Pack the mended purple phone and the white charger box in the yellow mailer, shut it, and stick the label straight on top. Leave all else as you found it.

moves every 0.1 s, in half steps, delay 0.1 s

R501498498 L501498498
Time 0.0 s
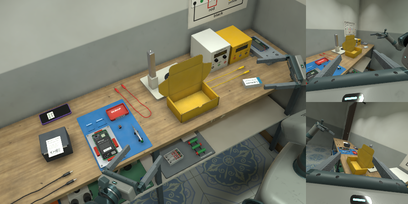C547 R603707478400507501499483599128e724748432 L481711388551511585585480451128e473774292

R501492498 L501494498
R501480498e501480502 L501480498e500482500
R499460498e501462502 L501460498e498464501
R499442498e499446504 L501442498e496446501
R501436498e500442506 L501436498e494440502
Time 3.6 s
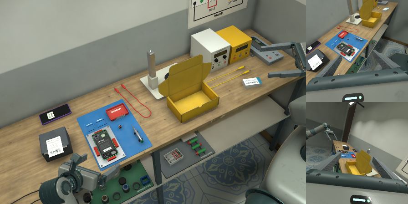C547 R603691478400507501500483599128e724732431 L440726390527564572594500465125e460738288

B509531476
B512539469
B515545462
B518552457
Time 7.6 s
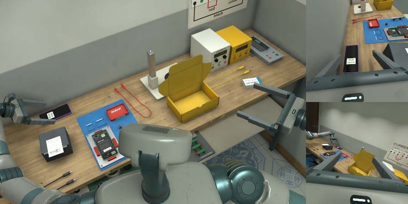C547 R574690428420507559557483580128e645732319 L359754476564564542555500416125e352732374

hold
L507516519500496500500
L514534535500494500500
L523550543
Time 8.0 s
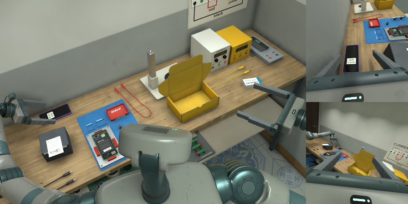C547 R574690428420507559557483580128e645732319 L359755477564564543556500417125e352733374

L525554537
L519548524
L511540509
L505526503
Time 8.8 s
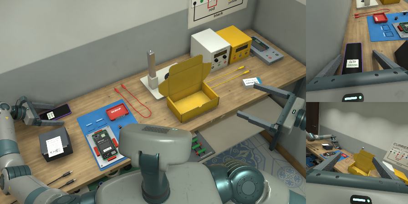C547 R574690428420507559557483580128e645732319 L363767483563564544557500418125e357736378

L499500498500500500460
L499500498500500500460
L499500498500500500460
L501500498500500500460
L501500498500500500460
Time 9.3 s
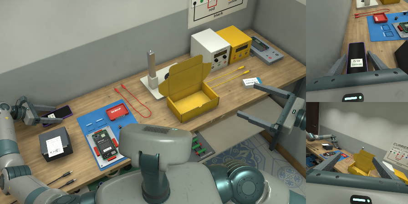C547 R574690428420507559557483580128e645732319 L363766483563564544557500418080e357736378

L501500498500500500490
L501500498500500500490
L501500498500500500490
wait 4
L505470495
L512438490
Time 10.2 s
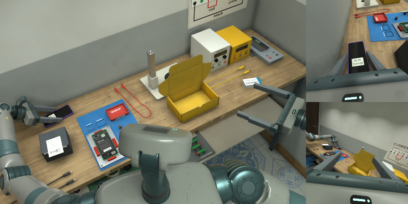C547 R574690428420507559557483580128e645732319 L363766483563564544557500418075e357736378

L532416487500504500500
L560414485500510500500
L598424487500516500500e513504515
L626430490499520498500e525512524
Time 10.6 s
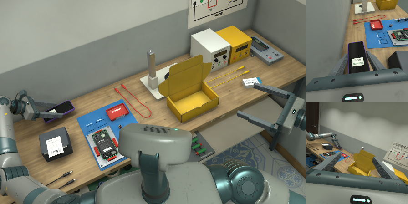C547 R574690428420507559557483580128e645732319 L370755482564565542555500416075e356735377

L642436489499522498500e534516532
L645442490501522498500
L644446488501522498500
L636450489501522498500
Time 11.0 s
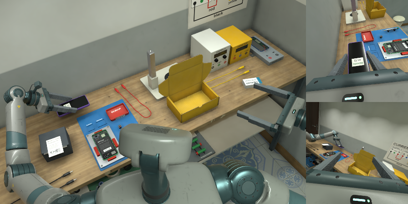C547 R574690428420507559557483580128e645732319 L393745480568565534545500411075e360737381

L597464491499516498500
hold
L516490498
hold
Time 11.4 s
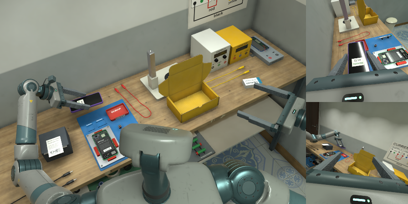C547 R574691428420507559557483580128e645732319 L408740479571565528537500407075e364737386

hold
hold
B499498501
B498491504
B496481510
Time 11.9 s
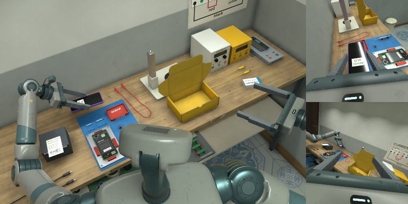C547 R574690428420507559557483580128e645732319 L408740479571564528537499407075e365737386

B493471516
B490462521
B489454525
L501496498 B488447529
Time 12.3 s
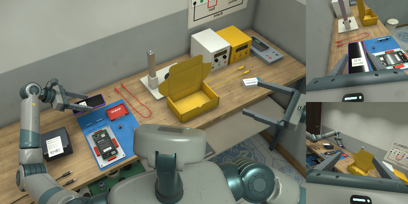C547 R580690431417507556554483583128e656732325 L412740475570564531541499409075e373737380

B487441533
B485436535
B485432537
B484430538
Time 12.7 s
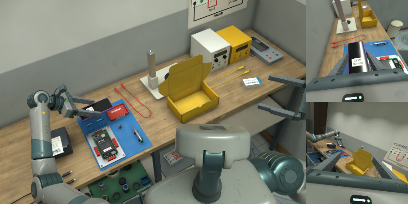C547 R596690439412507547545483588128e686732344 L424740465566564538550499414075e398737365

B484430539
B485432538
B486435536
B486439534
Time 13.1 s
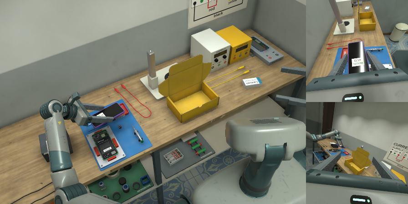C547 R610690448408507538536483592128e705732360 L436739457562564545559500419075e417737357

B487444531
B488451527
B490459522
B492468518
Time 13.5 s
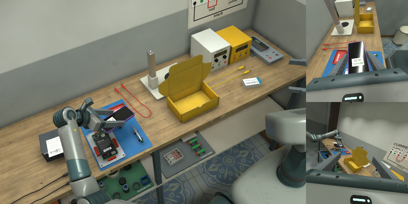C547 R622691458405507529528483595128e725732378 L448739451558564550566500425075e438737349

B495477513
B497487507
hold
hold
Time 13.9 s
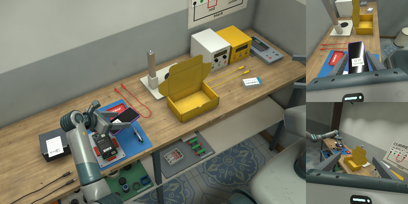C547 R627691463403507525524483596128e733732387 L453739449556564552569500427075e447737346

hold
hold
hold
hold
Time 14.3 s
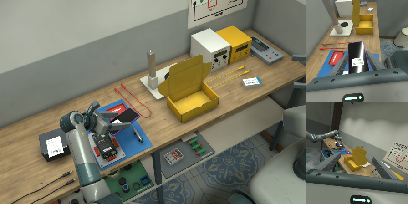C547 R626690462403507525524483596128e733732387 L453740449556564552569499427075e447737346

hold
hold
R497532534499500498491 L540500516500504500500
R495566570499498498481 L581502535500506500500
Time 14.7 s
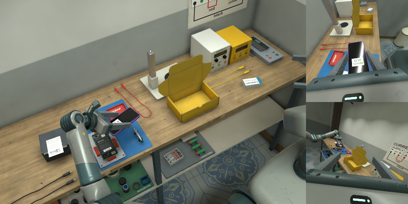C547 R626691462403507525524483596128e733732387 L453740449556564552569499427075e447737346

R493596602499498496500 L615504555500508500500
R494604610499498496491 L623504561502510499500e543524558
R494606610 L624504558502510499500
R493604608498500494491e482502569 L624504557502510499500
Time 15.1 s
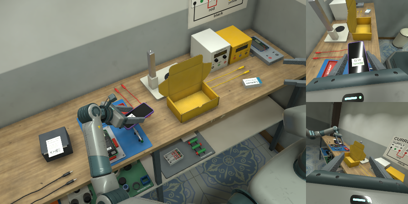C547 R625705479403508523522483596100e730734395 L471741458558565550565500424075e452740353

R492604606498498494500e481498574 L623504555502510499500
R492602606498498492494e479492581 L624502557502510499500
R492600604496496487500e477484589 L624502557500510500500
R492598598495492481497e478466600 L624504557500510500500
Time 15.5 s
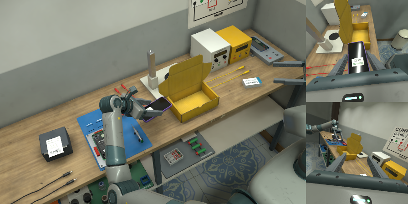C547 R624725499403512521519484597085e726735410 L494742469561564546560500420075e462743366

R493594593492486471500 L624504557500510500500
R493588585490482463500 L619504554502510499500
R496568568488484464500 L598500545502508499500
R499550548491486467500 L574500533502506499500
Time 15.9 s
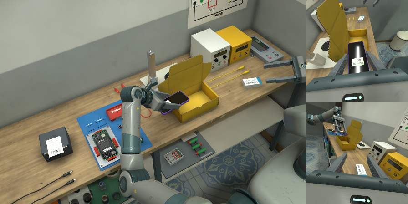C547 R622739512404526512508487599082e723728424 L512743478563565543556500417075e469743374

R501536533492488473500e479428572 L556498524501504498500e536500533
R504530528493488475500 L549498519501504498500e535500530
R506528527493490477500 L547500520500504500500e533498530
R506530529493488475500 L550502521500504500500
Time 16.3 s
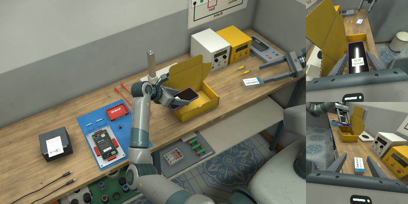C547 R622746519409541502499491600082e719715438 L522744483565564541554500416075e475743381

R504532530493488475500e440528559 L554500522500504500500
R502532531492486473500e426542562 L556500524502504499500
R500534531492486471500e417544565 L555500524502504499500
R499526525493488477500 L545500519
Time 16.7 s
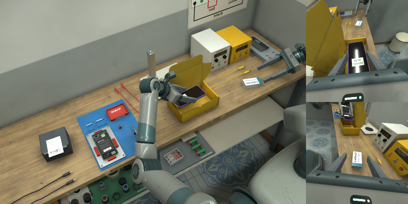C547 R623752525416553493490496599082e711717447 L531744487566564539551500414075e480742385

L526496511
hold
hold
hold
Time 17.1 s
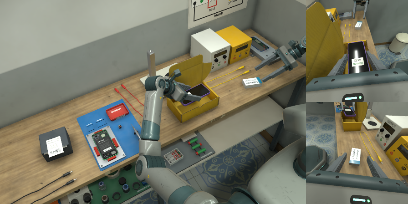C547 R623755527421560488486500599082e702721454 L536745489566564539551500414075e484741388

hold
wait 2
R498496494
R498494494 L498496494
hold
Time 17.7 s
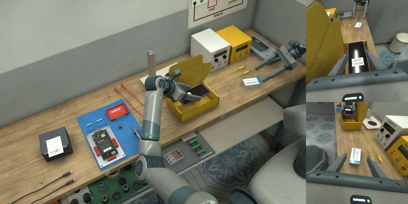C547 R623755527421560489486500599082e703721454 L536745489566564539551500414075e484741388

hold
hold
R497500497 L500502500
R481512491 L500532508500502500500
R463528486 L500566516
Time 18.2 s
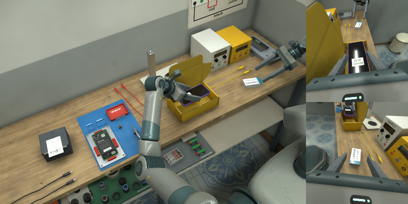C547 R623754527421560489486500599082e703721454 L535745489566564539551500414075e484742388

R450540483 L499590517
R450542485 L497594513
R461540488 L497578505e520530488
R476534490 L498558499e516524491
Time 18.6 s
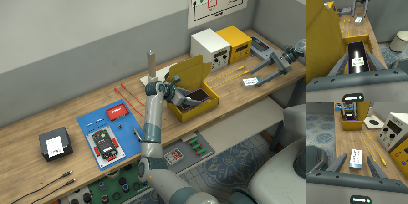C547 R616760525421560489486500599082e701724453 L535757492567564538550500413075e486745387

R488524493 L499532498
hold
hold
R499496498499500498460 L499498496500500500510
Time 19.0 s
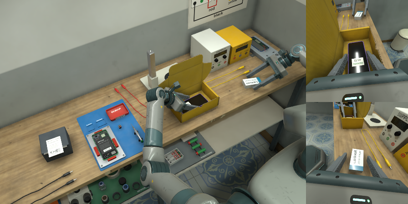C547 R613765524421560489486500599082e699727453 L535765493566564538550500413075e488748385

R499496498499500498460 L499496496500500500508
R499496498500500500460
R501498496500500500460
R501498496500500500490
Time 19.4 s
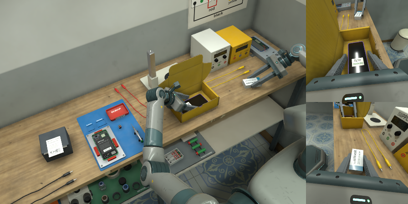C547 R613765525421560488486500599046e699727453 L535765492566564538550500413083e488748385

R501498496500500500490
R499498498500500500490 L501498498
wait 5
R499464496 L499470496
R494432493 L498438492
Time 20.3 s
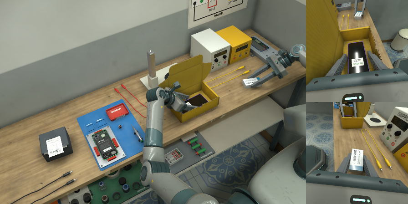C547 R613765524421560488486500599046e699727453 L535765492566564538550500413083e488748386

R477406486 L494404485
R456404475500496500500 L487390475500500500497
R430412464501494502500 L467392466e467462507
R409420457501492502500 L443398460500500500494e458462499
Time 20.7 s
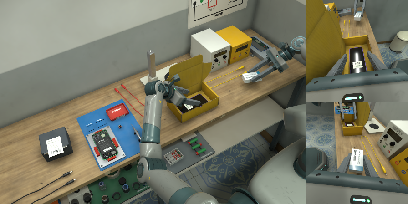C547 R609752522421561488485500599046e700723455 L534751490566564539550500414080e485744387

R394432449501490502500 L412406452e445458489
R387440445500490500500 L383408448500502500494e432450480
R377452439500488500500 L371416447e429446476
R370460437500488500500 L368424450500502500492e431444476
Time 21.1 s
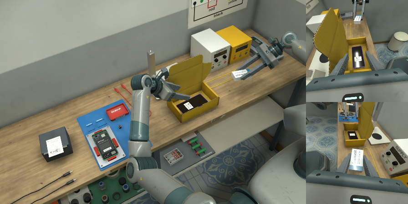C547 R591741514422561484480500598046e695722459 L519735483566564538550500414068e476738385

R365470434501488502500 L371432453499502502500e438442478
R365474432501488502500 L370436458499502502486
R365480432501488502500 L367438463499502502500
R367488434501488502500 L367444471499502502486e437414476
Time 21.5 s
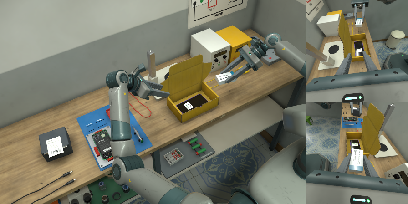C547 R569736504423560478473500596046e683725465 L498724476566565537549500413046e465728380

R372500436500490500500 L398468491499502502500
R381510440500490500500 L437494513499502502500
R384522443500490500500 L476508519499502502500
R392530447501490502500
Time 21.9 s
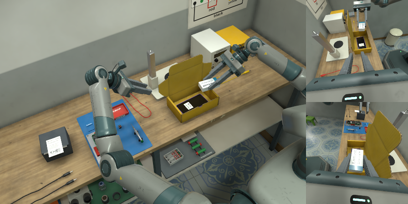C547 R546737493425561473466500594046e663730471 L481720476566566536548499412032e457715379

R420524460
hold
R487500489 L499498496
hold
